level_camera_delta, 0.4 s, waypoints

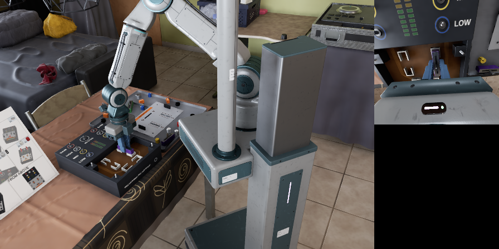R -279 766 1007, 0 100 0, 56 0 83, 15. Base. Camera 842, -3 56 83, 100 6 0

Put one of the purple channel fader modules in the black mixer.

R500506500500500500485
